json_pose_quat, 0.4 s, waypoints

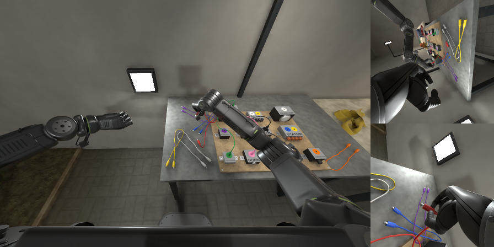R 615 -77 132, 18 -24 -95, 80 60 0, 0, tips 15 30 90, 16 48 91, 5 37 53, -9 36 47, -18 35 42. L 491 260 220, 86 -13 -50, 15 99 0, 7, tips 14 -26 91, 15 -53 92, 5 -37 62, -8 -34 56, -18 -33 50. Base. Head 0 50. Camera 130 1 622, 64 0 -77, 0 -100 0
{"right": {"position": [0.615, -0.077, 0.132], "rotation": [0.136, 0.439, 0.885, -0.067], "gripper": 0.000, "thumb": [0.015, 0.030, 0.090], "index": [0.016, 0.048, 0.091], "middle": [0.005, 0.037, 0.053], "ring": [-0.009, 0.036, 0.047], "little": [-0.018, 0.035, 0.042]}, "left": {"position": [0.491, 0.260, 0.220], "rotation": [0.500, 0.065, 0.863, -0.036], "gripper": 0.007, "thumb": [0.014, -0.026, 0.091], "index": [0.015, -0.053, 0.092], "middle": [0.005, -0.037, 0.062], "ring": [-0.008, -0.034, 0.056], "little": [-0.018, -0.033, 0.050]}, "base": [0.000, 0.000, 0.000], "head": [0.001, 0.873]}

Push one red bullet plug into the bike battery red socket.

{"right": {"position": [0.658, -0.078, 0.066], "rotation": [0.012, 0.621, 0.784, -0.008], "thumb": [0.017, 0.044, 0.081], "index": [0.018, 0.033, 0.081], "ring": [-0.009, 0.036, 0.046]}, "left": {"rotation": [0.500, 0.066, 0.863, -0.036], "thumb": [0.014, -0.025, 0.091], "index": [0.014, -0.054, 0.092]}, "head": [-0.002, 0.874]}
